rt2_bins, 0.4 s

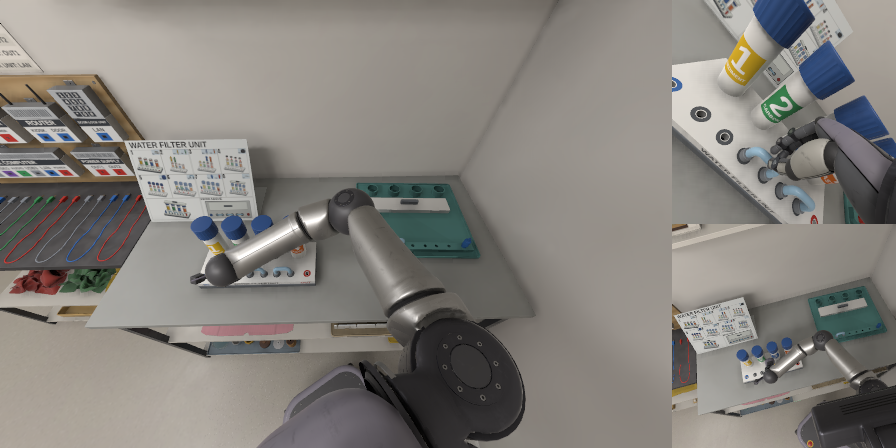R 516 13 89, 2 0 -100, 86 -51 2, 3, tips 13 32 105, 20 47 106, 6 48 105, -8 34 55. Base. Head -31 52. Camera 116 -40 693, 53 -32 -78, -51 -86 0

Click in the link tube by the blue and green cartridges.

0 127 128 121 128 128 128 255 128 133 126 128 126 128 127 126 127 128 128 127 128 128 128 128 128
